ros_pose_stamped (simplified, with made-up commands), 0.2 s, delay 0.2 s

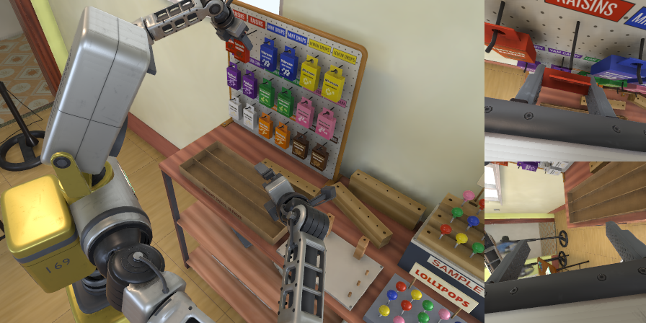R 405 -125 356, 23 85 -47, 26 -52 -81, 110. L 640 394 440, 57 15 -81, 25 -97 0, 55. Base. Camera 57 -579 1002, 36 61 -70, 85 -52 -1
right_pose: {position: {x: 0.4050, y: -0.1254, z: 0.3560}, orientation: {x: -0.855, y: -0.058, z: -0.167, w: 0.487}}
right_gripper: {position: 0.1100}
left_pose: {position: {x: 0.6398, y: 0.3939, z: 0.4395}, orientation: {x: -0.944, y: -0.117, z: -0.306, w: 0.040}}
left_gripper: {position: 0.0546}
base: {forward: 0.0000, left: 0.0000, turn_left: 0.000}

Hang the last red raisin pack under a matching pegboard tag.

right_pose: {position: {x: 0.4050, y: -0.1256, z: 0.3556}, orientation: {x: -0.855, y: -0.057, z: -0.166, w: 0.487}}
left_pose: {position: {x: 0.6517, y: 0.3970, z: 0.4349}, orientation: {x: -0.945, y: -0.118, z: -0.302, w: 0.038}}
left_gripper: {position: 0.0510}
base: {forward: 0.0001, left: 0.0000, turn_left: 0.000}
